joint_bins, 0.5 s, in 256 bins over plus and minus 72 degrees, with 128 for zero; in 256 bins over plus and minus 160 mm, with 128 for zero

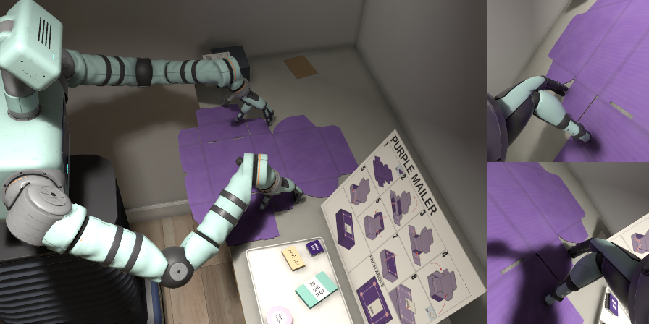R joints 58 27 -27 85 64 -102 60, 616 -126 867, -9 -1 -100, 98 18 -9, 81, tips 13 -10 103, 18 89 104, 3 88 106. L joints 55 37 -27 87 69 -99 56, 615 190 867, -10 2 -100, -98 17 10, 81, tips 13 11 103, 18 -89 104, 4 -86 106. Torso joints 206. Base. Camera 358 -902 1956, 13 65 -75, 98 -20 0

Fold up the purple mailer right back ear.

128 128 128 127 128 129 127 255 128 128 128 128 128 128 128 128 128 128 128 128 127 128 129 127 255 128 128 128 127 128 128 127 126 128 128 99 122 128
